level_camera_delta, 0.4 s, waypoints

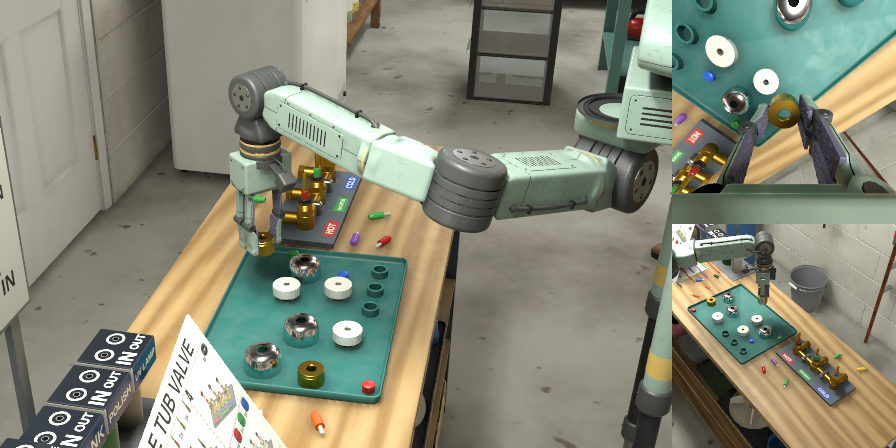R -111 746 1346, -1 100 0, -81 0 -59, 37. Camera 869, 1 47 88, 100 -1 0

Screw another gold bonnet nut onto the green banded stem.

R519472576500450500463
